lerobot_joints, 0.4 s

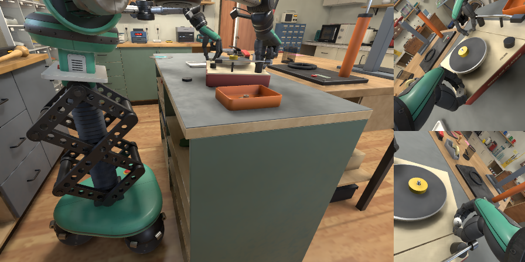R joints 104 60 -97 87 90 -51 4, 620 -281 930, -1 1 -100, 92 40 -1, 17, tips 14 31 124, 24 63 125, 5 61 125, -10 40 62, -21 39 56. L joints 100 30 -91 99 70 -58 35, 540 -29 931, -1 2 -100, -78 63 1, 17, tips 17 -30 124, 24 -61 125, 6 -62 125, -10 -40 62, -20 -39 56. Torso joints 215. Base. Camera 72 -900 1057, 37 80 -47, 91 -41 1
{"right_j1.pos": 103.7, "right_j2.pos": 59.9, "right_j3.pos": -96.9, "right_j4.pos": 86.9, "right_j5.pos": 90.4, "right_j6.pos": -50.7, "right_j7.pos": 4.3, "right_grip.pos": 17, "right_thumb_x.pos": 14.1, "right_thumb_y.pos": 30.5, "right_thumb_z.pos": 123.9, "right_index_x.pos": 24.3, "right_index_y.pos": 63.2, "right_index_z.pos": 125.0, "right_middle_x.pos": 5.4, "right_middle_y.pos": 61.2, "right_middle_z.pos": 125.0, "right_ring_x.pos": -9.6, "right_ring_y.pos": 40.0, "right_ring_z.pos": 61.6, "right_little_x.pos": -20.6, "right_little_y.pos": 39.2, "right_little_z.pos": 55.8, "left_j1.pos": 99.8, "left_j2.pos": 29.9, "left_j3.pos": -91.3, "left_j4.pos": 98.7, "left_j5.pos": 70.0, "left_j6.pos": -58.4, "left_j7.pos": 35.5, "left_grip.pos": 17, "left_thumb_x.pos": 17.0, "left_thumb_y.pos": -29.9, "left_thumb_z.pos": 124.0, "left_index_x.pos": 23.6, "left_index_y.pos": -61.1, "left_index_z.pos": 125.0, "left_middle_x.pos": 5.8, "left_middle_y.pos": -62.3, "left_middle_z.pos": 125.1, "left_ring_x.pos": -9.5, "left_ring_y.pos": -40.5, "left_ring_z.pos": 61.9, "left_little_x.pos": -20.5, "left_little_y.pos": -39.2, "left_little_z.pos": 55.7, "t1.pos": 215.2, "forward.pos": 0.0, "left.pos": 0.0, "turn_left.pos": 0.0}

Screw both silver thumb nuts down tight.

{"right_j1.pos": 105.9, "right_j2.pos": 54.9, "right_j3.pos": -99.1, "right_j4.pos": 94.6, "right_j5.pos": 60.3, "right_j6.pos": -68.9, "right_j7.pos": 66.3, "right_grip.pos": 2, "right_thumb_x.pos": 18.8, "right_thumb_y.pos": 56.8, "right_thumb_z.pos": 114.0, "right_index_x.pos": 22.0, "right_index_y.pos": 49.7, "right_index_z.pos": 120.2, "right_middle_x.pos": 5.2, "right_middle_y.pos": 47.9, "right_middle_z.pos": 119.1, "right_ring_x.pos": -9.6, "right_ring_y.pos": 40.0, "right_ring_z.pos": 57.6, "right_little_x.pos": -20.6, "right_little_y.pos": 39.7, "right_little_z.pos": 52.8, "left_j1.pos": 93.6, "left_j2.pos": 26.6, "left_j3.pos": -82.4, "left_j4.pos": 81.2, "left_j5.pos": 103.3, "left_j6.pos": -62.5, "left_j7.pos": -32.6, "left_grip.pos": 2, "left_thumb_x.pos": 17.0, "left_thumb_y.pos": -55.9, "left_thumb_z.pos": 114.0, "left_index_x.pos": 21.4, "left_index_y.pos": -47.4, "left_index_z.pos": 120.2, "left_middle_x.pos": 5.4, "left_middle_y.pos": -49.2, "left_middle_z.pos": 119.5, "left_ring_x.pos": -10.4, "left_ring_y.pos": -40.3, "left_ring_z.pos": 57.4, "left_little_x.pos": -20.5, "left_little_y.pos": -39.1, "left_little_z.pos": 52.4, "t1.pos": 213.3, "forward.pos": 0.0, "left.pos": 0.1, "turn_left.pos": 0.0}
